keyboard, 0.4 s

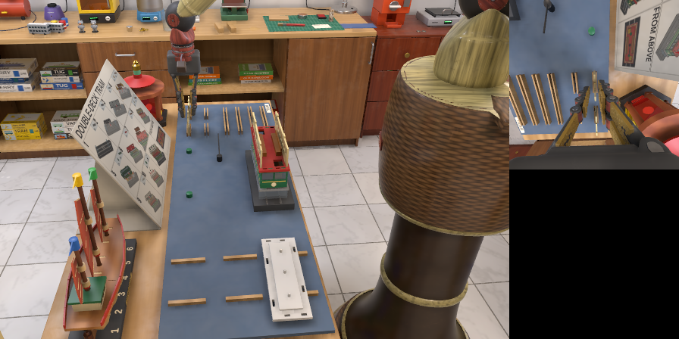R -198 621 1256, 0 100 0, -99 0 -10, 18. Base. Camera 711, 1 56 83, 100 -1 0

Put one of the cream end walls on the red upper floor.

> a1 f29 x18
